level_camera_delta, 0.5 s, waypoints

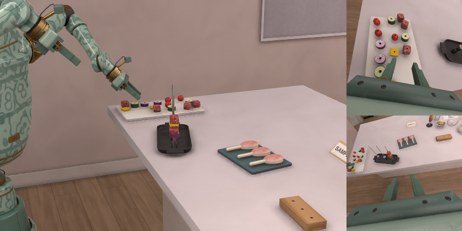R -294 342 1559, 66 70 27, 39 0 -92, 34. L -158 646 2226, 71 70 2, 2 0 -100, 43. Base. Camera 734, 0 32 95, 100 1 0

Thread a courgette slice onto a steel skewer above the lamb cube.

R500500500500500500500 L482523566 B500500500
